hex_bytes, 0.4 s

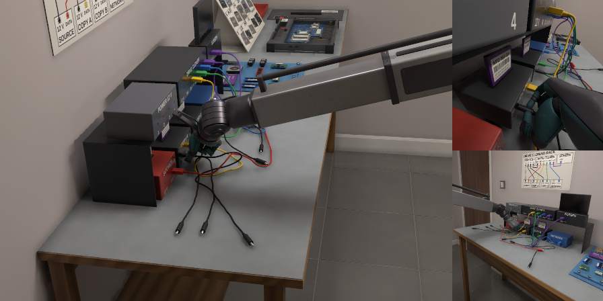R -134 755 1429, -48 87 7, 22 4 97, 0, tips 16 37 104, 19 56 103, 7 33 70, -8 29 64, -17 31 56. Base. Camera 777, -2 46 89, 100 4 0

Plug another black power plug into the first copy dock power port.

82F7FF8188088097EFFE67FD8277D98037E17DF800800800800800800800800800800800800
